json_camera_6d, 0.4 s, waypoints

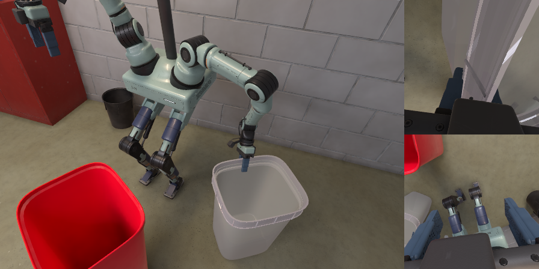R -497 -280 735, -6 75 65, -77 -45 45, 94. L 200 164 1133, -8 95 30, 25 31 -92, 27. Camera 1277, 6 -75 -66
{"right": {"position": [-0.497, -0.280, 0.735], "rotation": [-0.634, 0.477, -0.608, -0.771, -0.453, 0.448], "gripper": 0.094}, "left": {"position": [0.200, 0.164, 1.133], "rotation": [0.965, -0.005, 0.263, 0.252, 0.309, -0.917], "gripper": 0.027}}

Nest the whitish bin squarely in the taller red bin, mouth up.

{"right": {"position": [-0.497, -0.280, 0.735], "rotation": [-0.634, 0.477, -0.608, -0.771, -0.453, 0.449], "gripper": 0.094}, "left": {"position": [0.203, 0.165, 1.125], "rotation": [0.965, -0.010, 0.260, 0.250, 0.319, -0.914], "gripper": 0.015}}
